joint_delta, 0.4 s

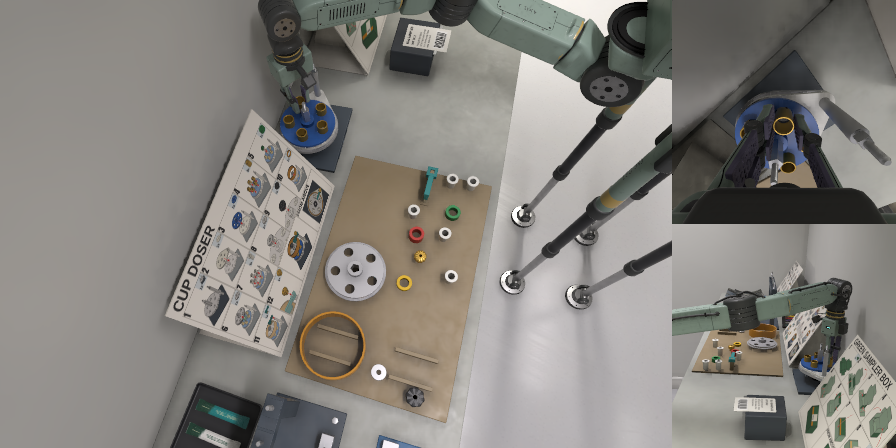R joints 12 103 -92 49 102 -97 75, 880 147 112, 0 0 -100, -61 -79 0, 24. Torso joints 606. Base. Camera 537 753 961, 17 -35 -92, -95 -29 -7

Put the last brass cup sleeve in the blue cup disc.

R502495500506497505503492 B500500500
